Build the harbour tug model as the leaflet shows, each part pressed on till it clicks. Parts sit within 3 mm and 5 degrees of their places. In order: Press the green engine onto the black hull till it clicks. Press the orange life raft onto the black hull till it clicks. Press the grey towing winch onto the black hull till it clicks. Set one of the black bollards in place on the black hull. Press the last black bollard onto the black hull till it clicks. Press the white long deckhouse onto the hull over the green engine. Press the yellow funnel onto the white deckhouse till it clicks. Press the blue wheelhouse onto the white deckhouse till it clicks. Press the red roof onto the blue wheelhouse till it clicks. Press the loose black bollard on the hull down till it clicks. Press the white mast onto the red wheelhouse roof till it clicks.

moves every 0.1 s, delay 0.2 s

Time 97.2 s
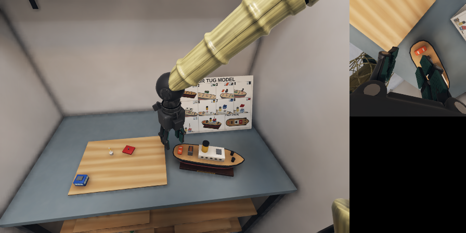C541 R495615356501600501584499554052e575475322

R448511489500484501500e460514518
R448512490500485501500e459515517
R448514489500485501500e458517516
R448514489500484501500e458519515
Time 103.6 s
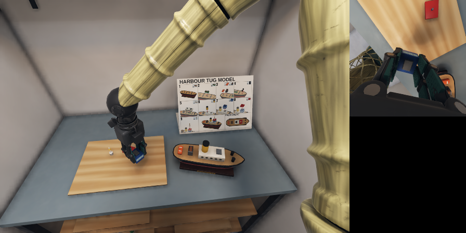C541 R466620346499600500570500571037e549480331

R550485508500517499500e543487480
R550486508500517499500e547493483
R551487508500518499500e547494481
R551488508500518499500e542493477
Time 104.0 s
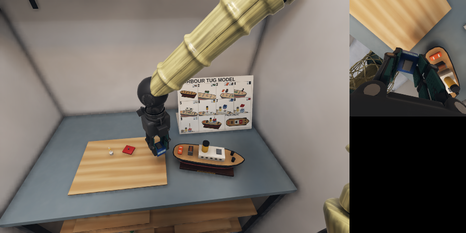C541 R488614349500600500586500551037e568474322

R551489508500517499500
R551490508500517499500
R551492508500517499500e535496474
R552497508500518499500e533498478
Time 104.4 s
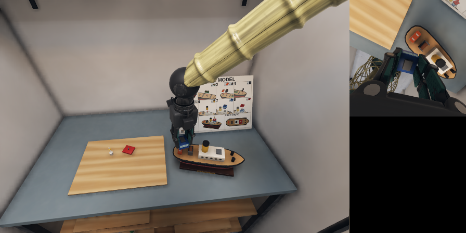C541 R510609352499600500596501527037e588471313

R552502508500518499500e528499480
R551506508500517499500e524500482
R549511508500516499500e519502486
R538523507500513499500e507504499
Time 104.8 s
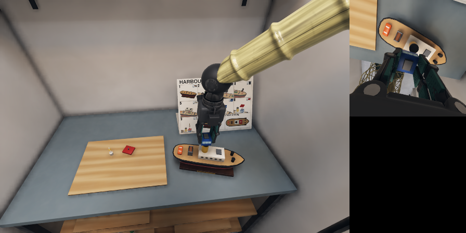C541 R532609356499600500600501501037e604471303

R525533504500509499500e495506513
R512532503e488505518
R504524502501502499500e488503517
R501512500
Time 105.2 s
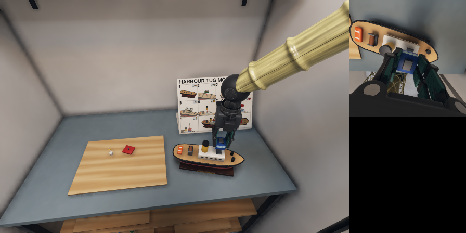C541 R547619358499600499599501484037e609473302

hold
hold
hold
R499504500
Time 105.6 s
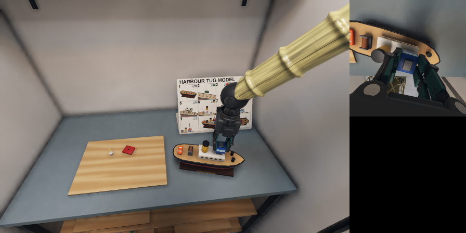C541 R548624358500600500599500483037e606474307

R499507500
R500507500
R500505500
R499505500
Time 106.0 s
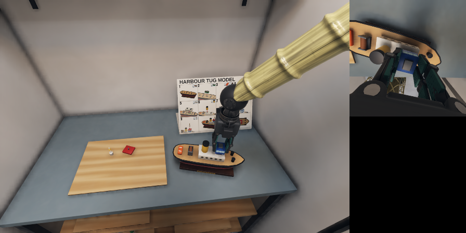C541 R548626358500600500599500483037e605475308

R499506500
R500507500
R500508499
R500508499
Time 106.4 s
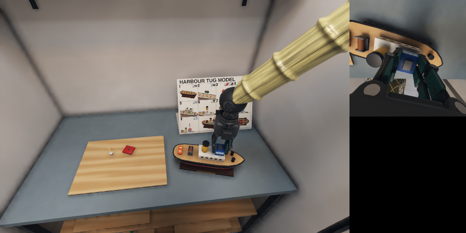C541 R548629358500600500599500483037e603475310

R500510499e495504508
R500511499e496505508
hold
hold
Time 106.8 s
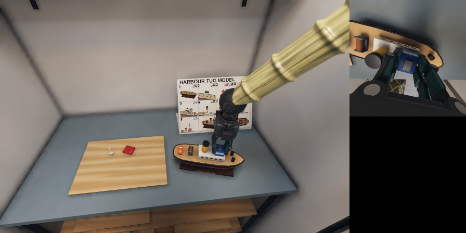C541 R548630359500600500599500483037e603476312

R500505499
R500500500
R500499500
hold
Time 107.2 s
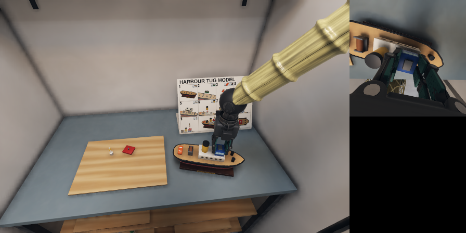C541 R548629358500600500599500483037e603476311

hold
R500500500500500500517
hold
hold
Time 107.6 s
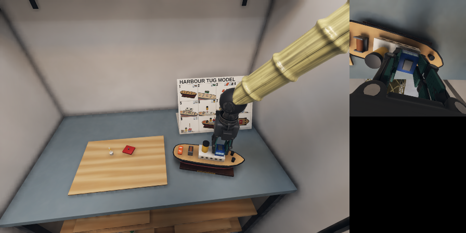C541 R548629358500600500599500483037e603476311

hold
hold
hold
Re484493499
Re470486498
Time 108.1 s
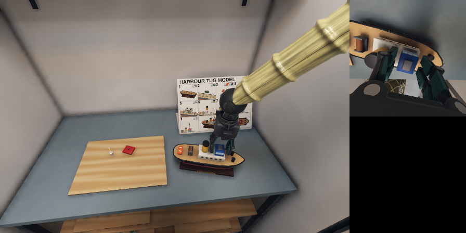C541 R548629358500600500599500483054e603476311

R499500499e466485498
Re467487498
R500500500e469489498
Re471490498
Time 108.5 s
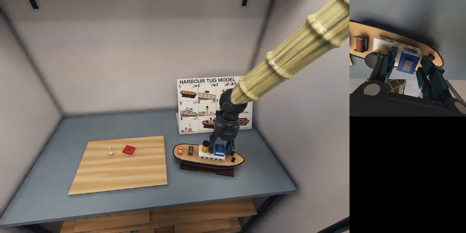C541 R548630358500600500599500483054e593471310

Re472491498
Re474493498
hold
hold
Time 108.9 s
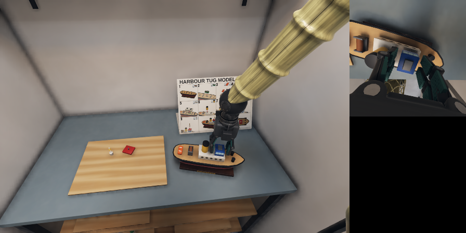C541 R548630358500600500599500483054e580467309

hold
R500489500500500500493
R499477500500499499500
R494465500500497499500
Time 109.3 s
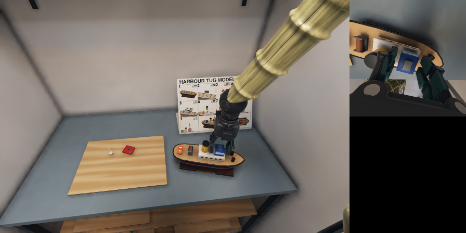C541 R548629358500600500599500483054e576466309

R487461501500495500500
R473471505500490500500
R460485508499485500500
R454494509499482500500
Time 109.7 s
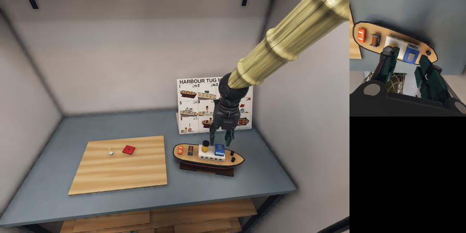C541 R543614359500600501599500489047e580461298

R454496509500482500500e489507518
R454498507500482501500e488509520
R454501508500482501500e485510522
R454508509500482501500
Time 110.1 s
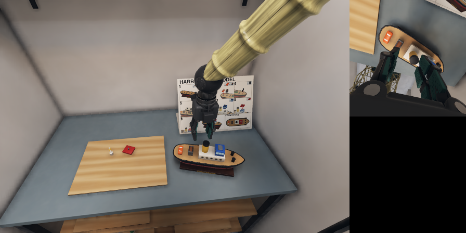C541 R524611363501600500599499515047e576462302

R454514508500482501500
R455517508500482501500
R455518508500482500500
R454519508500482500500e473521529
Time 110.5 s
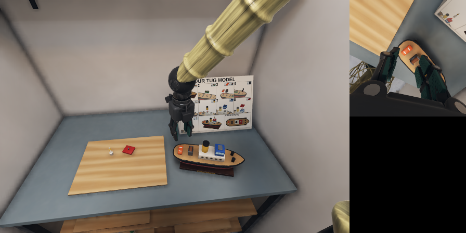C541 R504615366501600500591499541047e566467313

R453521507500482501500
R454522508500482501500
R455522508500482501500
R454523508500482501500
